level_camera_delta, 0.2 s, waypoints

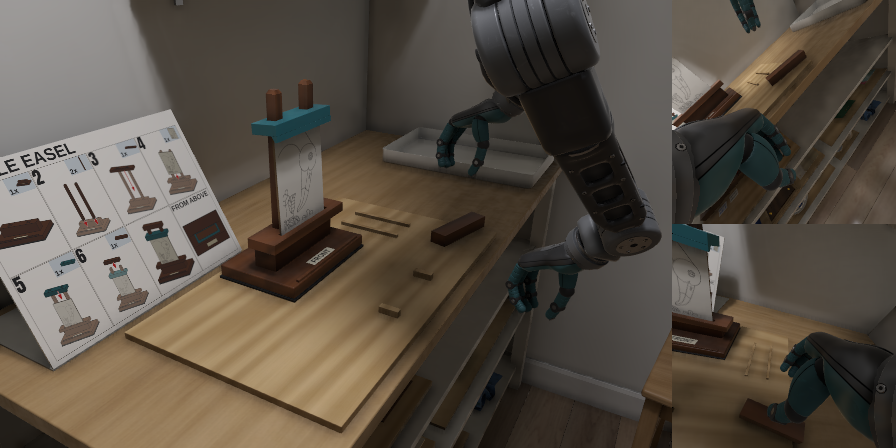R 238 367 1073, -20 96 -18, -68 0 73, 51, tips 15 14 124, 21 80 125, 4 80 125, -13 81 122. L 336 516 806, -1 100 0, 60 1 -80, 20, tips 15 -29 124, 21 -64 125, 4 -65 125, -13 -64 121. Base. Camera 531, 0 42 91, 100 -1 0

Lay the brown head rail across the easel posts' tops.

R519542513500503499501t500500500i500500500m500500500r500500500 L500500500500500500501t500500500i500500500m500500500r500499500 B500500500
